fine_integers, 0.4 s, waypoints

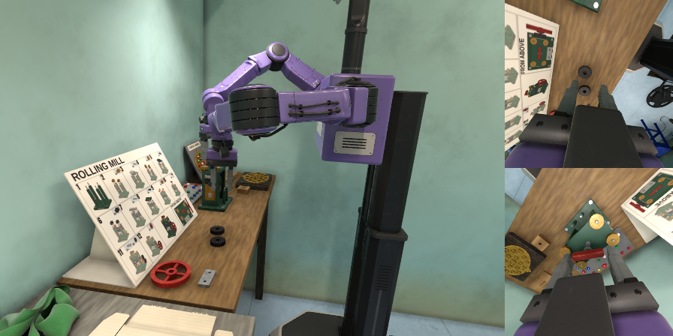R 522 -83 204, -1 -1 -100, 57 82 -1, 66. L 431 129 152, 0 -1 -100, -99 -14 0, 40. Base. Camera 214 1000 452, 13 -96 -25, -99 -15 4
52168,-8275,20383,-9343,-29954,149,6638,43065,12901,15172,23643,-20599,44,4036,0,0,0

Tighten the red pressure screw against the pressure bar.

52340,-12916,20468,-9364,-29952,147,6638,43096,12863,15159,23645,-20600,33,4036,5,0,-1
